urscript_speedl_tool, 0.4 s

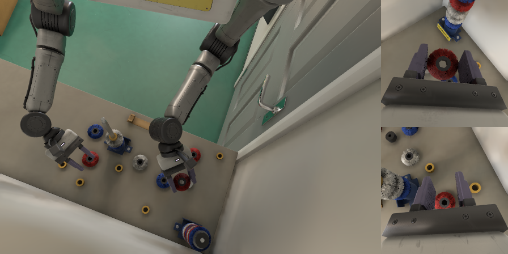R -239 752 149, 69 54 -47, -56 0 -83, 38. L 70 700 82, 35 55 -76, -91 0 -41, 55. Base. Camera 841, 13 93 35, 99 -13 0

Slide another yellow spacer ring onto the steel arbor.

speedl(in_tool([-0.044, 0.132, 0.059, -0.10, 0.00, 0.05]), a=5) # right
rq_move(153) # right
speedl(in_tool([0.031, 0.097, -0.191, -0.57, 0.00, 0.36]), a=5) # left
rq_move(114) # left
set_base([0.000, 0.000, 0.000])
